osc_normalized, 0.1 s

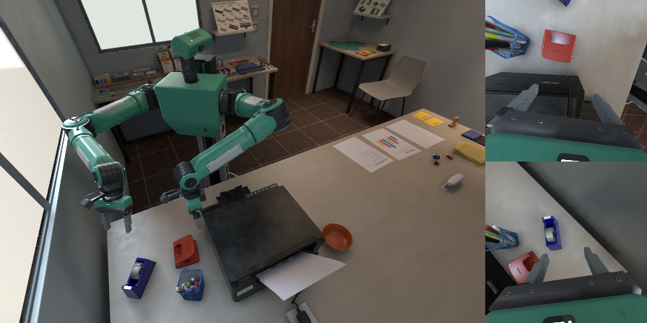R 763 -57 226, 40 3 -91, 5 -100 -1, 71. L 638 194 201, 1 1 -100, -87 -48 -1, 110. Base. Camera 1105 483 927, -73 -16 -67, -19 98 -2

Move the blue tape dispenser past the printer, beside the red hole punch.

done
